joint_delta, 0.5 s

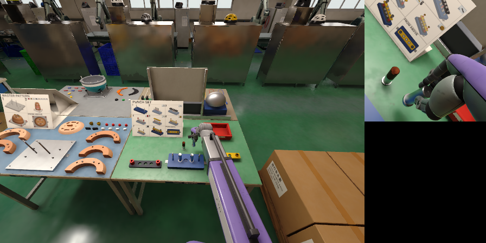R joints -15 83 129 9 -47 -15, 727 223 131, 0 0 -100, 90 44 0, 14, tips 15 33 122, 21 62 123, 3 62 123, -13 57 120, -28 58 108. Torso joints 706. Base. Camera 40 187 894, 74 13 -66, 17 -98 0

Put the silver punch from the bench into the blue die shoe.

R445557426453448580486t502521491i499488497m501492497r500500500l500500500 B500500500
